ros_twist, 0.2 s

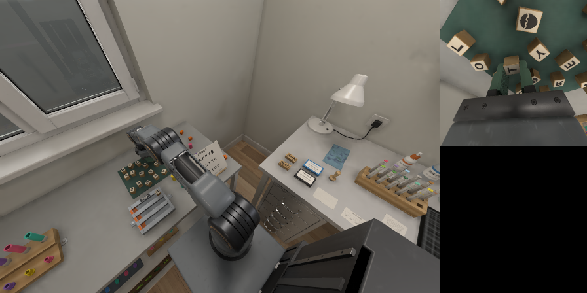R 664 44 37, 1 0 -100, -90 43 -1, 23. Base. Camera -3 113 742, 48 -45 -75, -69 -73 0

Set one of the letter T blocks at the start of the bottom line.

twist: {linear: {x: -0.002, y: 0.000, z: 0.095}, angular: {x: 0.00, y: 0.00, z: 0.00}}
gripper: {position: 0.019}
cmd_vel: {linear: {x: 0.000, y: 0.000}, angular: {z: 0.00}}
